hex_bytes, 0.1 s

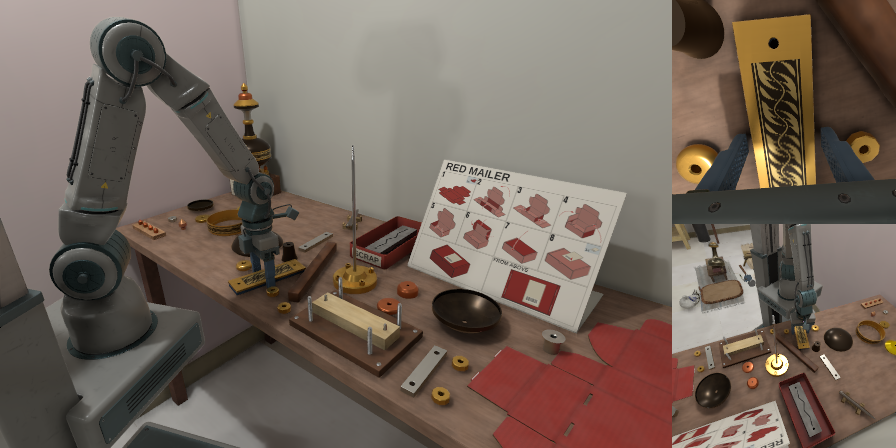R -191 514 877, 0 100 -1, 55 0 -83, 70. Base. Camera 528, -1 40 92, 100 3 0

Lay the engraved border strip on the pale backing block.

800800800800800800BB3800800800
